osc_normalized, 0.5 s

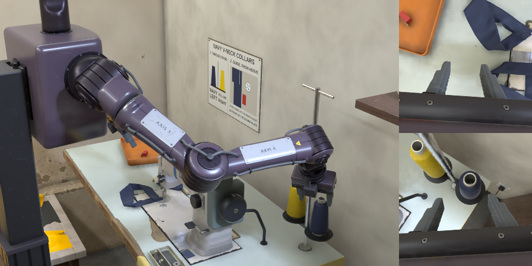R 608 -408 981, 43 27 -86, 52 -85 -1, 68. L 431 392 916, 42 -5 -91, -10 -100 1, 45. Base. Camera -397 -1333 1724, 51 77 -38, 83 -56 -1

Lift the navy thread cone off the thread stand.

[0.083, -0.022, -0.025, -0.014, 0.010, 0.058, -0.23, -0.003, 0.001, 0.001, 0.000, 0.000, 0.000, 0.18, 0.000, 0.000, 0.000]
